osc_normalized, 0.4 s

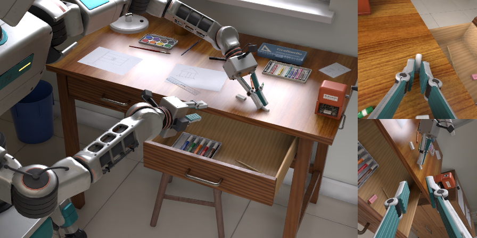R 631 283 895, 20 91 -36, 29 30 91, 32. L 734 603 770, 70 -41 -59, -50 -87 0, 10. Camera 1147 -1016 1823, -33 75 -57, 91 42 2

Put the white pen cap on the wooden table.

[-0.001, 0.001, 0.000, 0.000, 0.000, 0.000, 0.55, -0.001, 0.001, 0.000, 0.000, 0.000, 0.000, 0.58]
